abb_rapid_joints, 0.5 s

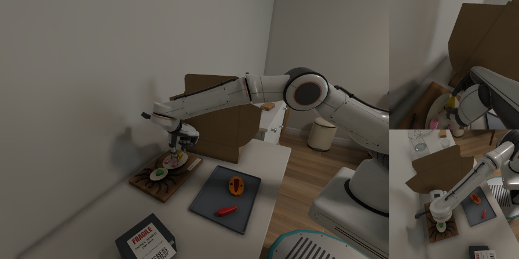R joints -41 54 55 -68 97 95, 699 363 69, 16 5 -99, 32 -95 0, 20, tips 21 37 176, 21 94 178, 9 64 89, -14 60 80, -31 60 72. Torso joints 429. Camera 86 725 549, 71 -53 -46, -61 -79 -3
MoveAbsJ [-41.2,53.5,55.1,-67.8,97.4,95.4], vmax, fine, tool0;
g_MoveTo 20.1;
Set_thumb [21.2,37.4,176.4];
Set_index [21.2,93.5,177.6];
Set_middle [9.4,64.1,89.0];
Set_ring [-14.1,60.2,80.0];
Set_little [-31.3,59.6,72.2];
Set_torso [429.2];

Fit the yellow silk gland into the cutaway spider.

MoveAbsJ [-41.2,54.2,55.5,-67.4,96.1,96.6], vmax, fine, tool0;
g_MoveTo 5.1;
Set_thumb [22.3,47.9,173.4];
Set_index [22.6,83.0,175.2];
Set_middle [9.4,64.1,88.9];
Set_ring [-14.3,60.6,79.9];
Set_little [-30.8,59.6,72.1];
